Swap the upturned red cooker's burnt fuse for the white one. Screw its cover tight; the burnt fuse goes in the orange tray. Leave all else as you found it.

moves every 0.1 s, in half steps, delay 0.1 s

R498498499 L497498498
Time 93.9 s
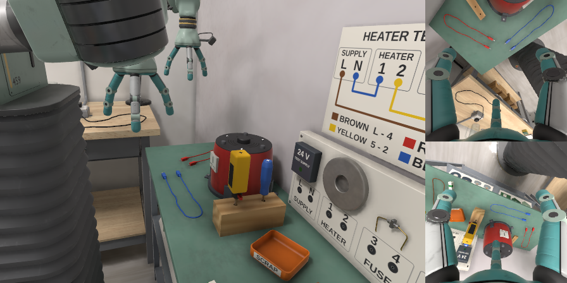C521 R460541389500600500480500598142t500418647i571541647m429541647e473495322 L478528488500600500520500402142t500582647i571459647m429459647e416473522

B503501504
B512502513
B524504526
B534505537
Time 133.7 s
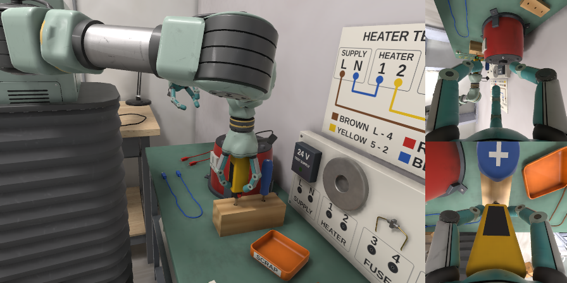C521 R520587399502600501481501402039t500470646i523516646m478512645e506505333 L483555493552564443542538582056t500536646i532482647m469482647e387518554

R498496499
R498498499t500523490i473482484m527485484
Rt500508497i490493496m510495496
Rt500499500i501500500m499500500
Rt500498500i501501500m499501500
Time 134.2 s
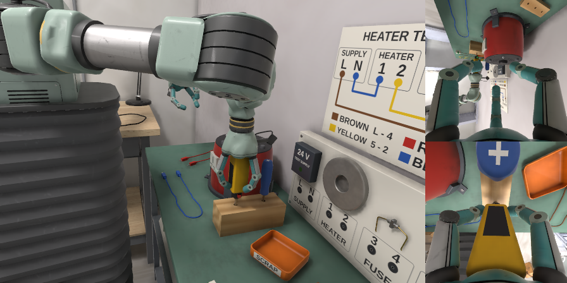C521 R520587399502600501481501402040t500470646i524516646m478512646e506506333 L483555493552564443542538582056t500536646i532482647m469482647e387518554

Rt500497500i502501500m498501500
Rt500497500i503502500m497502500
Rt500495500i505502500m493505500
Rt500497500i504501500
Rt500500501i503500500
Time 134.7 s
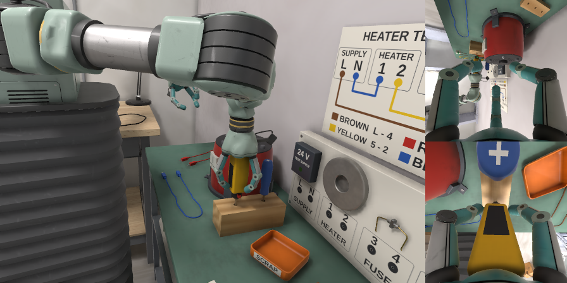C521 R520587399502600501481501402050t500465646i528518647m474514646e506505333 L483555493552564443542538582056t500536646i532482647m469482647e387518554

hold
R498494499
R498480499
R498458499t500499500 L501498496502498501500
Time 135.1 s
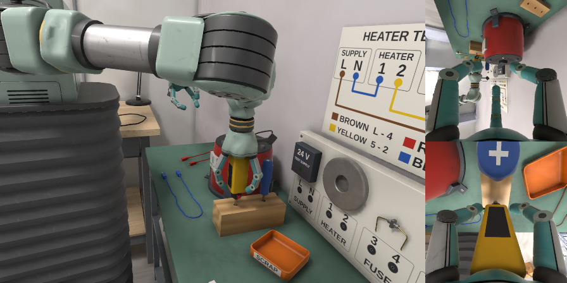C521 R520587399502600501481501402055t500465647i531518647m469518646e506505333 L483555493552564443542538582056t500536646i532482647m469482647e387518554

R498426499 L511498488502494508500
R497400498 L527498475503490517500
R498374499 L554500452506480533500
R498364496500506500500 L579502433512470549500
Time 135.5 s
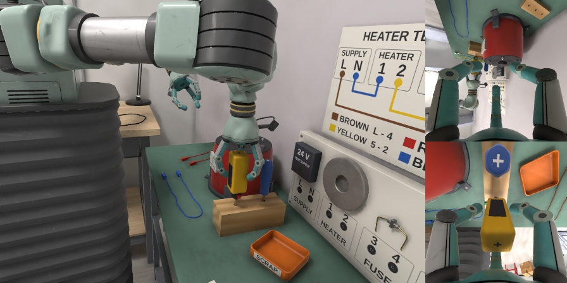C521 R520575399502600501481501402056t500464647i531518647m469518646e505499331 L485555491550567446538540584056t500536646i532482647m469482647e391517553

R502376487502534501500 L601504416516458559500e704446428
R505406475501566503500 L610504410521452562500
R508448464501598503500 L610504406524448560500
R507482461501614503500 L607504406528446555500
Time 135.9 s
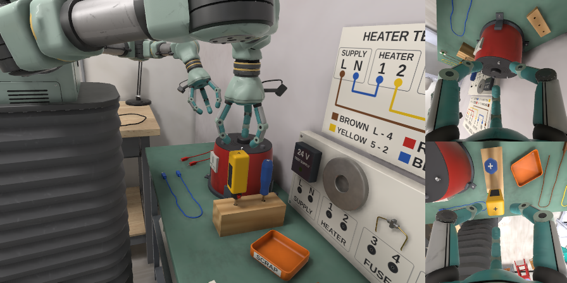C521 R521553398502600501463502407056t500464647i531518647m469518646e502488328 L502557478534586462503539592056t500536646i532482647m469482647e425509542

R504502462501612503500 L595504414527450545500
R503508468499600502500e494512481 L581504427526456537500
R502506472499592502500e494512484 L572506437525460531500
R504506473499600502500 L562522448522466525500
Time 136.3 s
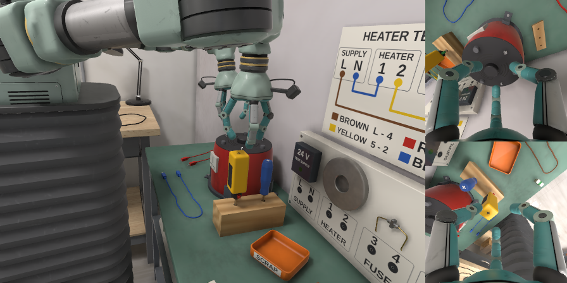C521 R522552390501600501412501453056t500464647i531518647m469518646e500490323 L520559463512598486463518591056t500536646i532482647m469482647e454499512

R506506470500606500500 L550544459519472518500
R504506473500592500500 L529558476512482511500
R501502481500566500500 L510558490
R498500492499534502500 L497546501
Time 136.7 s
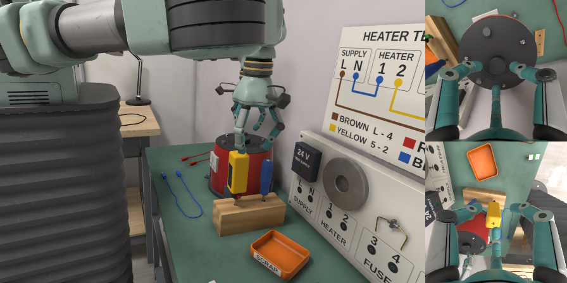C521 R524553385500600501401500514056t500464647i531518647m469518646e498493319 L530566454500600499445500584056t500536646i532482647m469482647e466500485

R497496501498514499500 L495532504
L495522504
R497496501500500500500 L496518502
R497498498
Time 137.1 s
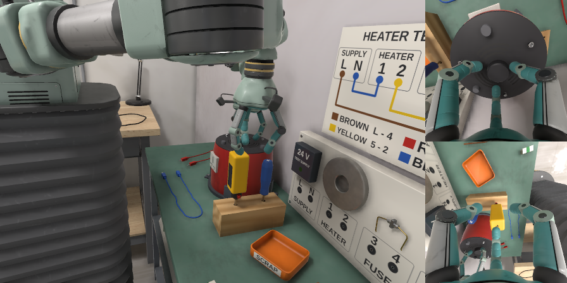C521 R524554384500600500405500530056t500464647i531518647m469518646e498494318 L530574455499600500444500583056t500536646i532482647m469482647e466505484

L496504499
hold
hold
hold
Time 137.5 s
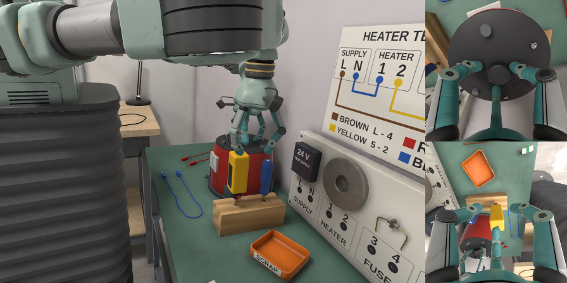C521 R524554383500600500405500530056t500464647i531518647m469518646e498494318 L530575454500600500445500583056t500536646i531482647m469483647e466506484

Lm500499500
hold
R498498503
hold
Li499500500
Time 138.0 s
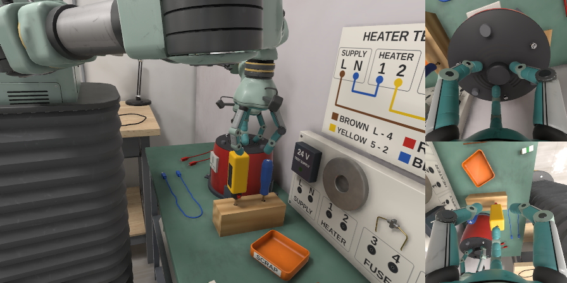C521 R524554383500600500404500530056t500464647i531518647m469518646e498494318 L530575454500600500445500583056t500536646i531482647m469482646e466506484

R496496502
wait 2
Rt500509500i493495500m507496501 Lt500496500i496502500m504502500
Rt500504499i496497499m503498499
Rt500514496i484490494m516491495 Lt500496500i496503500
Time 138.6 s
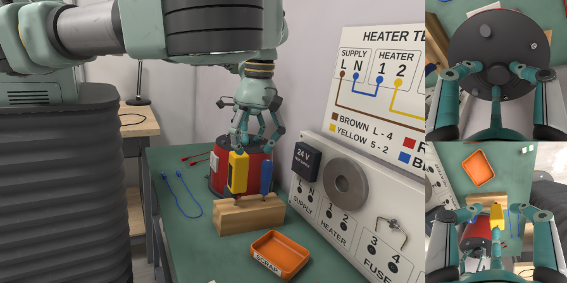C521 R524554384500600500404500530054t500465647i530518647m470517646e498494318 L530575454500600500445500583055t500535646i531482647m469482646e466506484

Rt500505500i496498500m504498500 Lt500501500i496503500m504502500
Rt500503501i498499501 Li496502500m504502500
Rt500499501i501501502m499500501 Li496502500m504502500
Rt500512495i485491493m516491493 Li496502500m504502500
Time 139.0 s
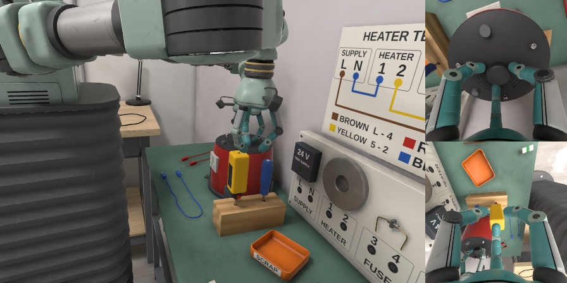C521 R524554384500600500404500530035t500474646i521512645m478513646e498494318 L530575454500600500445500583047t500534647i526485647m474485646e466506484

Rt500501500i500500501m501500500 Li496502500m504502500
Rt500505499i494496498m506496498 Li496502500m504502500
Rt500494503i508505504m492504504 Li496502500m499500500
L494498501i499500500m501501500
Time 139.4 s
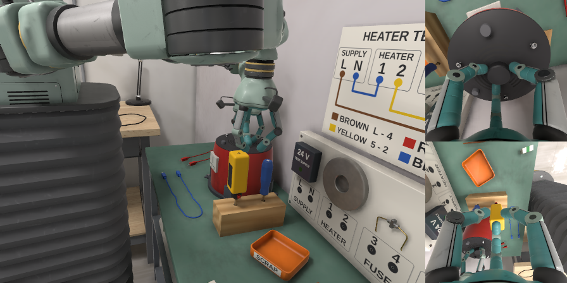C521 R524554384500600500404500530024t500478645i517510645m483510644e498494318 L530575454500600500445500583042t500535647i522487647m476486647e466506484

Lt500488496i486508493m515509493
Lt500476491i473516483m529516484
Lt500469486i465520473m536521474
Li466520474m534520475
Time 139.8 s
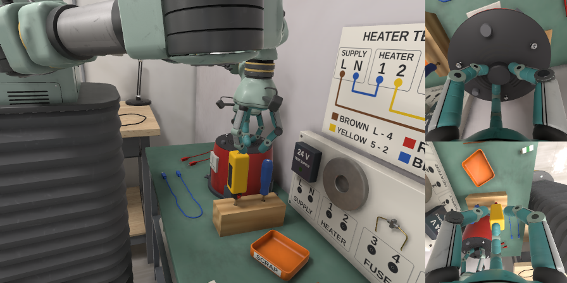C521 R524554384500600500404500530034t500475646i522513647m478512646e498494318 L530575454500600500445500583037t500532646i519489646m479487646e466506484

L494492501m533520476
L494488501i467520475
L494484501
L494486501501500498500
L494488501501500496500
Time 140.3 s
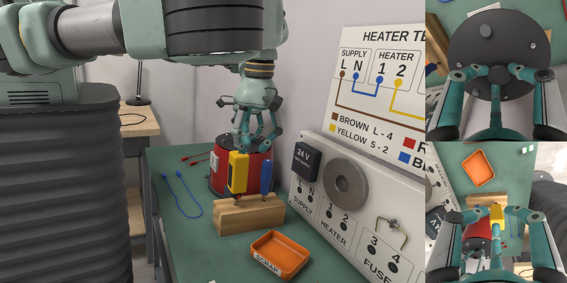C521 R524554384500600500404500530034t500475646i522513647m478512646e498494318 L530574454500600500445500583036t500532646i519488645m479487645e466505484

L494492501502500494500
L494492501503500492500
L493492500503500492500
L494492501503500492500
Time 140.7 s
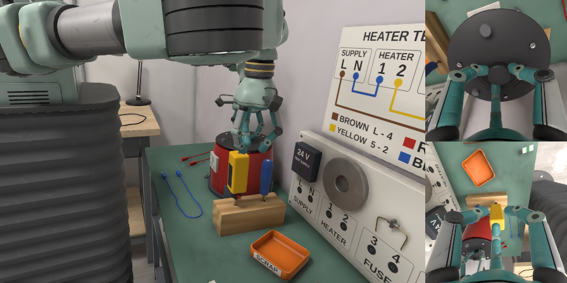C521 R524554384500600500404500530034t500475646i522513647m478512646e498494318 L530573454503600501445501583036t500532646i519488645m479487645e466504486

L494492501502500494500
L494492498502500494500
L494488498502500494500
L494486501
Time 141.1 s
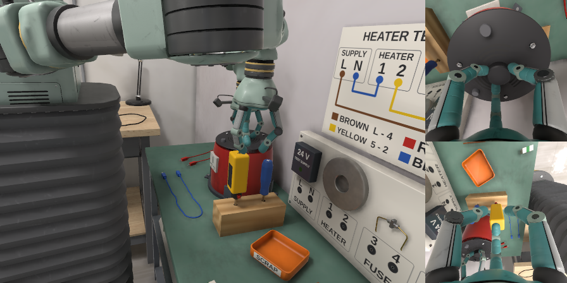C521 R524554384500600500404500530034t500475646i522513647m478512646e498494318 L530572454507600503445502583036t500532646i519488645m479487645e465503489

L496480502
L496472502498500503500
L499454502497500508500
L499428502496500509500
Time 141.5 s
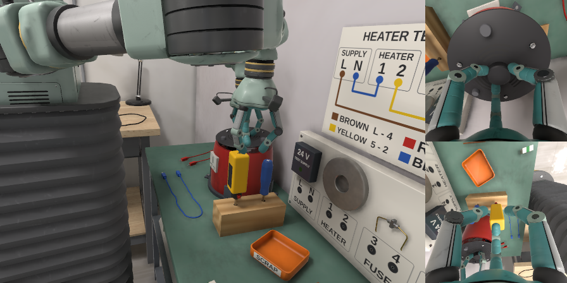C521 R524554384500600500404500530034t500475646i522513647m478512646e498494318 L530569454508600503445502583036t500532646i519488645m479487645e465501490

L488408514496500509500
L468400534496500509500i468520476m533521476
R495496514 L443420563497500508500
R494498534 L420454589
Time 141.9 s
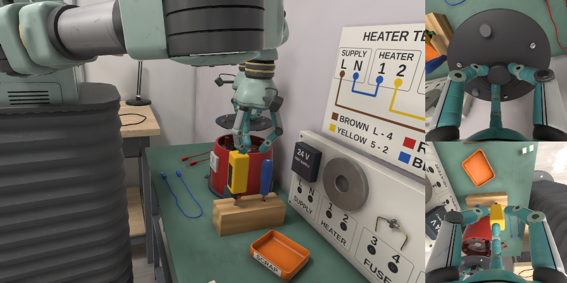C521 R524554384500600500404500530034t500475646i522513647m478512646e498494318 L528555456502600501445501583036t500532646i519488645m479487645e464492490

R494500569498498499500 L408484607
R494504605498496499500 L404496613
R496506630500494500500 L403500611
R495508642500494500500 L404500609
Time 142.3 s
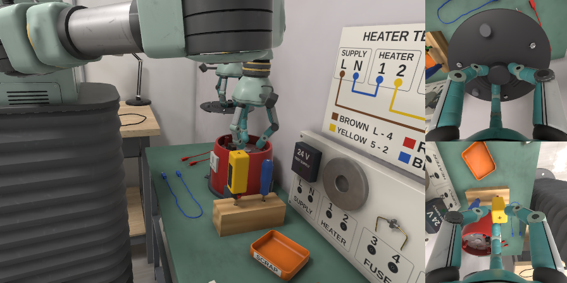C521 R524554394500600500404500529034t500475646i522513647m478512646e503494327 L513549474501600500445501583036t500532646i519489645m479487645e452487512

R494508644501494498500 L404500606
R493510642501496498500 L405498605
R493512642501496498500 L415498590
R493514642502494501500 L436498570
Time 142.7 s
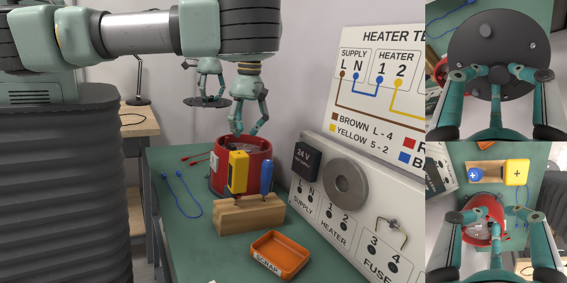C521 R524556421500600499403500525034t500475646i522513647m478512646e510495352 L496550495501600500445501583036t500532646i519489645m479487645e435486532

R494514636 L460498541
R496518623501496498500 L482498519
R497520590501496498500
R497524547
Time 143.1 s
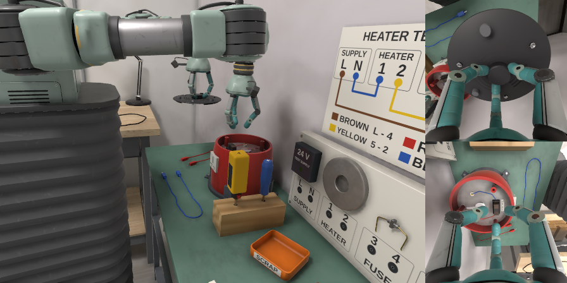C521 R523560447499600499403499522034t500475646i522513647m478512646e510497378 L487550505501600499445501583036t500532646i519489645m479487645e425487539

R499520512 L499496494502500501500
hold
hold
hold
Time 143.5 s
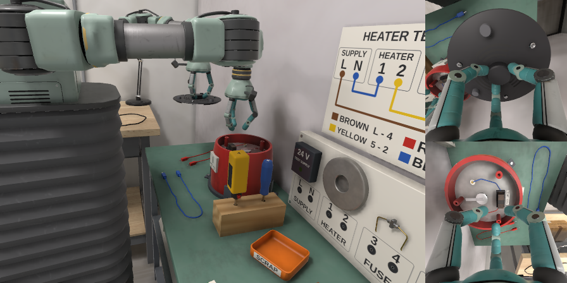C521 R523564454500600499402500521034t500475646i522513647m478512646e509500384 L487550505500600500445500583036t500532646i519489645m479487645e426487539

hold
Li468521476m532522476
hold
L498496496
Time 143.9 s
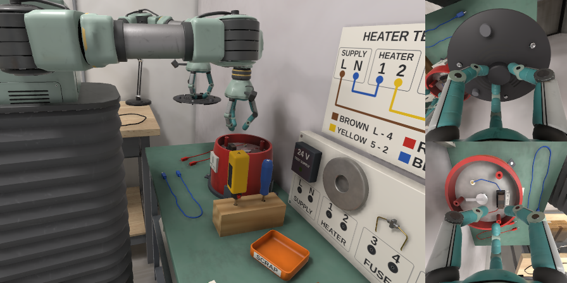C521 R523564454500600500402500521034t500475646i522513647m478512646e509500384 L487550505500600500445500583036t500532646i519489645m479488645e426487539

R499498494
hold
R499498494
hold
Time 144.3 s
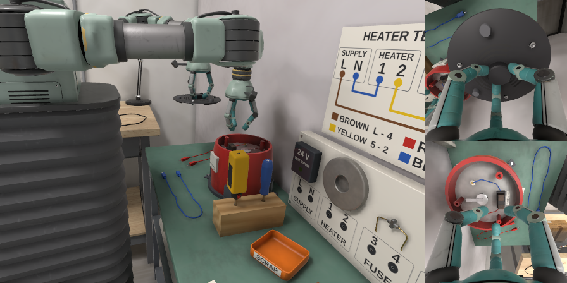C521 R523564453500600500402500521034t500475646i522513647m478512646e509500384 L487550505500600500445500583036t500532646i519489645m479488645e426487539

hold
hold
R491514499
R483530500
R476550503501498498500
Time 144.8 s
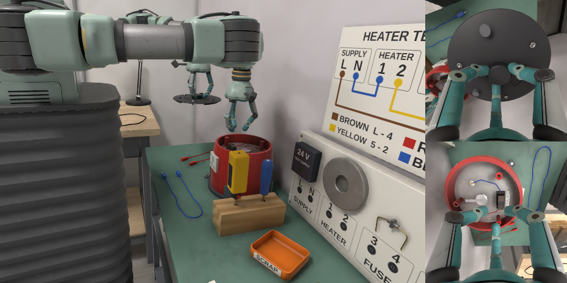C521 R522565453500600500402500521034t500475646i522513647m478512646e509500384 L487550505500600500445500583036t500532646i519489645m479488645e426486539

R476558503
R482556502
R491546499 Lt500470486i469521477m533521476
R497532498
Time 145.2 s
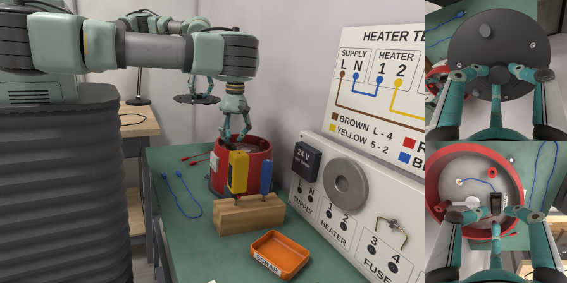C521 R519576454500600500402500520034t500475646i522513647m478512646e509507384 L487550505500600500445500583036t500532646i519489645m479488645e426487539

R498524496
hold
R498504496
hold
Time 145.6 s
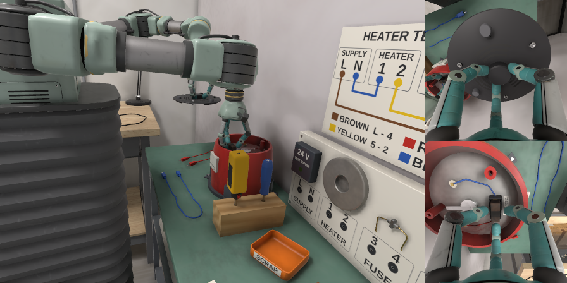C521 R519580454500600500402500520034t500475646i522513647m478512646e509511385 L487550505500600500445500583036t500532646i519489645m479488645e426487539

hold
Rt500505500i496497500m504498500
hold
Rt500505500i496497500m504498500
Rt500505500i495497500m504498500
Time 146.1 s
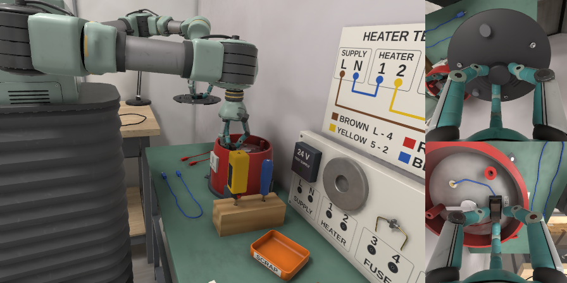C521 R519580454500600500402500520027t500479646i519511647m481511647e509511385 L487550505500600500445500583036t500532646i519489645m479488645e426487539

Rt500505500m504498500
Rt500505500i495498500m504498500
Rt500499500i495497500m504498500
Rt500501499i498499499m502499499
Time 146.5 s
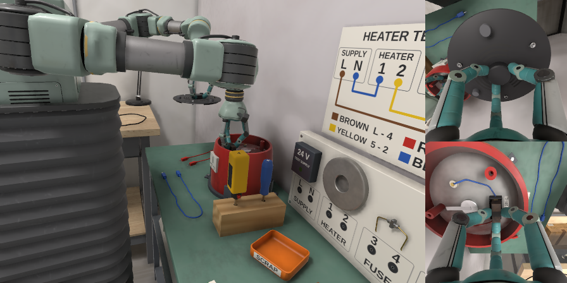C521 R519580454500600500402500520019t500483647i515509647m484509647e509511384 L487550505500600500445500583036t500532646i519489645m479488645e426487539

Rt500505498i495497497m506497497
Rt500510496i492495495m509495495
Rt500508497i493495496m507496496
Rt500506497
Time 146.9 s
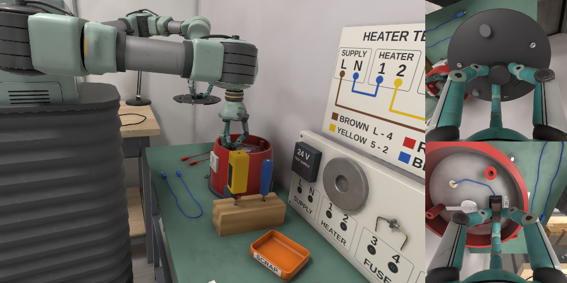C521 R519580454500600500402500520016t500484646i514508646m486508646e509511385 L487550505500600500445500583036t500532646i519489645m479488645e426487539

R497494498
R497486498m506496497
R497478498 Li470522477
R498472496
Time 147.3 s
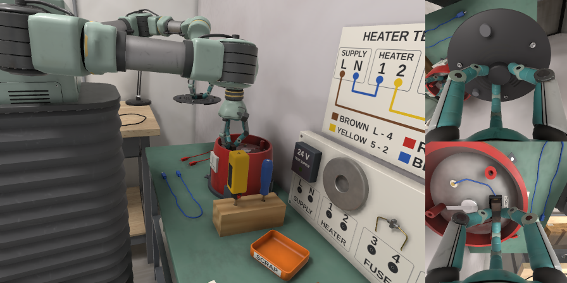C521 R519579454500600500402500520016t500484646i514508646m486508646e509510385 L487550505500600500445500583036t500532646i519489645m479488645e426487539

R499454494
R500426493
R506412470500506500500
R516420431500516500500
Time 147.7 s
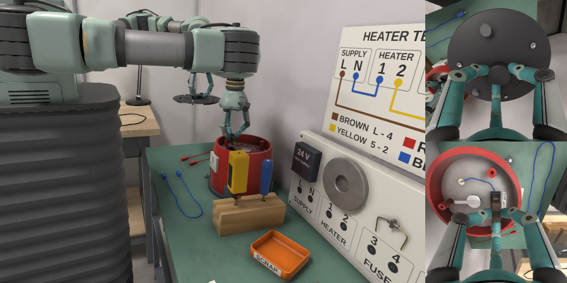C521 R519570454501600500402500520016t500484646i514508646m486508646e509505384 L487550505500600500445500583036t500532646i519489645m479488645e426487539

R525440392499526502500
R533458370500530500500i494494496
R534468361500532500500
R534472361500532500500
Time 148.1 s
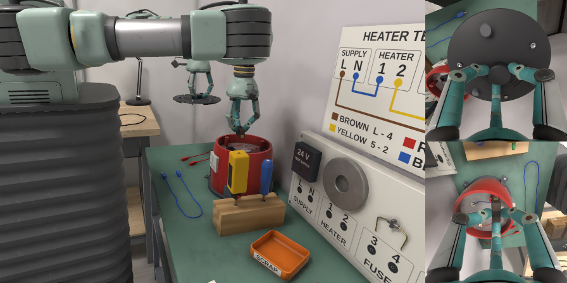C521 R524559434501600500407501536016t500484646i514508646m486508646e511498367 L487550505500600500445500583036t500532646i519489645m479488645e426487539

R533474363499532502500
R532474364499532502500
R531482366499532502500
R531496369500532500500
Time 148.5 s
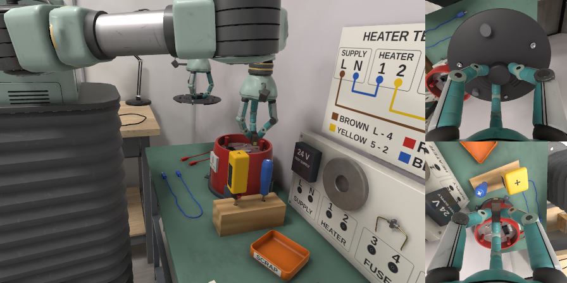C521 R530555409500600500416500554016t500484646i514508646m486508646e509495344 L487550505500600500445500583036t500532646i519489645m479488645e426487539

R529530379498528499500
R525570399498524499500m505496498
R520600414497520501500
R518614423500520500500
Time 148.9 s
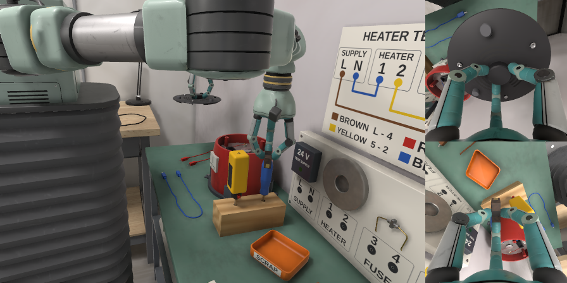C521 R536563387500600500427500568016t500484646i514508646m486508646e503499326 L487550504500600500445500583036t500532646i519489645m479488645e426487539

R517614425500518500500
R516614426500518500500
R512610436499514497500t500507497i493493496m506496497 Li470521478m532522477
R508604452499512497500t500508497i492493495m507495496
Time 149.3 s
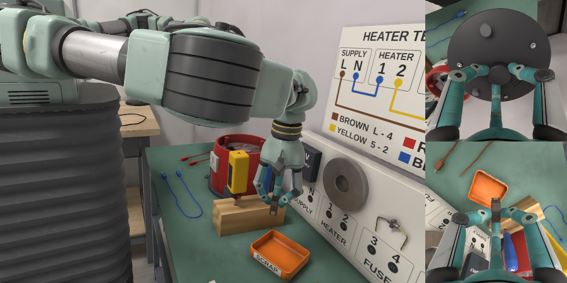C521 R540585373499600500435500576016t500484646i514508646m486508646e499510318 L488550504500600500445500583036t500532646i519489645m479488645e426487539

R505590472t500509496i491492494m508494495
R502570487
R499546497m507495496
R497520501t500508497i493493496m505496498
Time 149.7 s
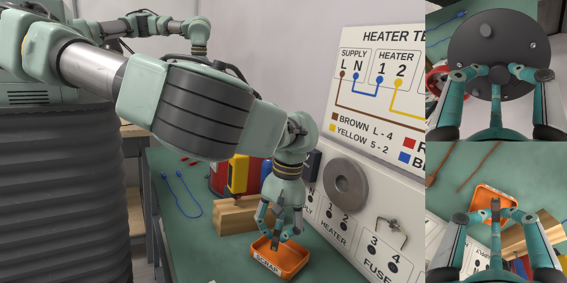C521 R541601368500600500438500579015t500484646i514507646m487507645e497519317 L488550504500600500445500583036t500532646i519489645m479488645e426487539

Rt500507497i494495497m504497498
hold
hold
Ri494494497
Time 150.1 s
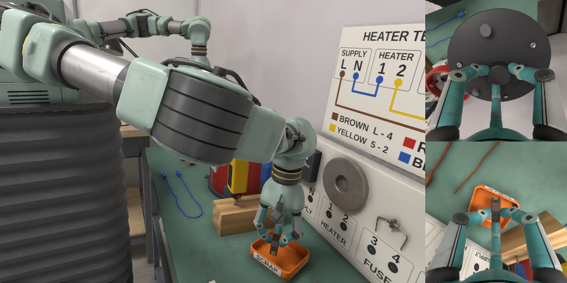C521 R541603368501600500438500579016t500484646i514507646m486507646e497520317 L487550504500600500445500583036t500532646i519489645m479488645e426487539

hold
R498496503
hold
hold
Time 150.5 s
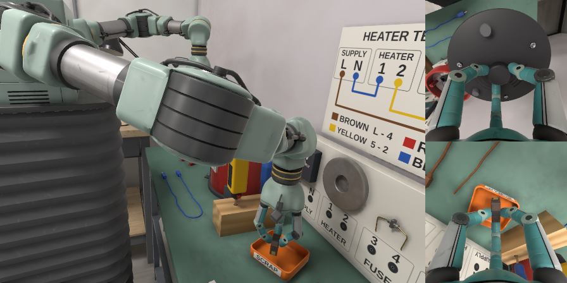C521 R541603368501600500438500579016t500484646i514507646m486507646e497520317 L488550504500600500445500583036t500532646i519489645m479488645e426487539

hold
R505504511500502500500
R514512519
R520526528
R521534529e521520551
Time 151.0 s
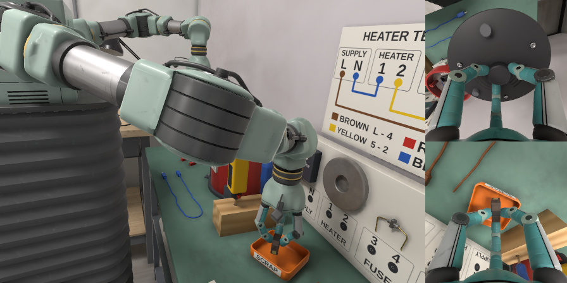C521 R542604370500600500439500579016t500484646i514507646m486507646e498521320 L487550504500600500445500583036t500532646i519489645m479488645e426487539

R514536522i494494496m503497498
R506532509
R499524502
R496516499
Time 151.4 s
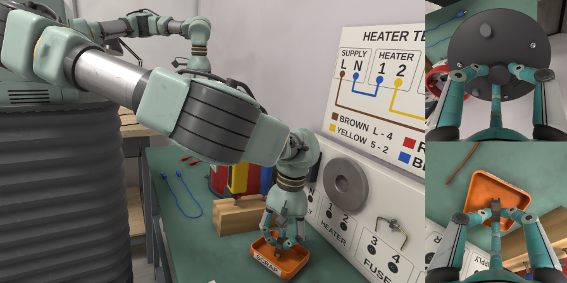C521 R546611374500600500439500579016t500484646i514507646m486507646e500524326 L488550505500600500445500583036t500532646i519489645m479488645e426486539

R497508501
hold
hold
hold
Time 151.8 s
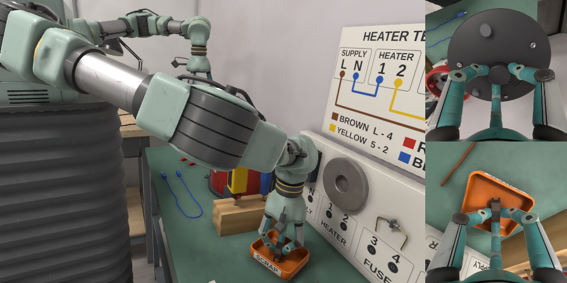C521 R546614374500600500439500579016t500484646i514507646m486507646e500526327 L487550504500600500445500583036t500532646i519489645m479488645e426486539

hold
Rt500506498i496495498m503498499 Lt500469485m531522477
Rt500502499i499498499m501499499
Rt500499500i501500500m499500500
Rt500498500i502501500m498501500
Rt500497500i503502500m497502500
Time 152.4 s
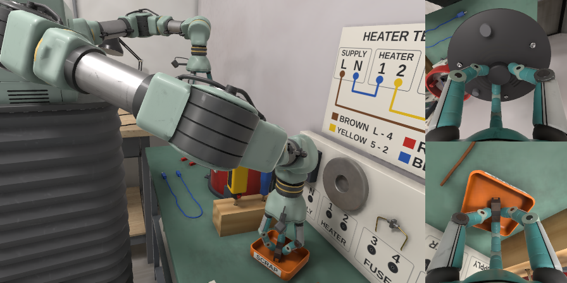C521 R546614374500600500439500579019t500482647i515508646m485508646e500526327 L487550504500600500445500583036t500532646i519489645m479488645e426486539

Rt500496500i504502500m496502500
Rt500493500i506504500m494504500
hold
hold
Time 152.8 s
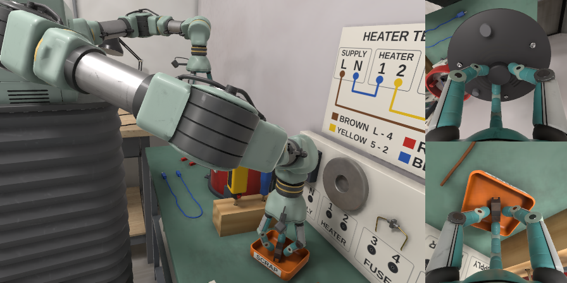C521 R546614374500600500439500579029t500477647i520511646m480510646e500526327 L487550504500600500445500583036t500532646i519489645m479488645e426486539

hold
R496494499m499501501
R496482499
R496462499
R494430498500502500500
